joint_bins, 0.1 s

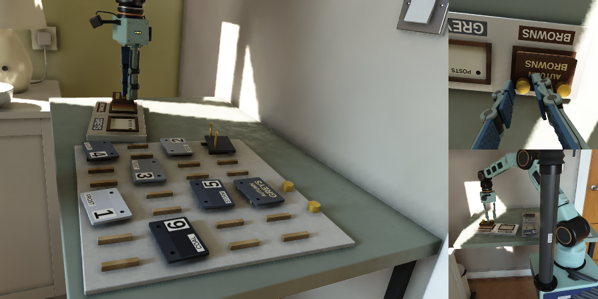R joints -31 38 12 74 -8 68 -141, 489 361 75, 0 0 -100, -7 100 0, 29. Torso joints 261. Base. Camera 195 -588 319, 50 78 -37, 86 -50 11

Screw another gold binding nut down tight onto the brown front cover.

131 129 133 128 124 128 106 27 128 128 128 128
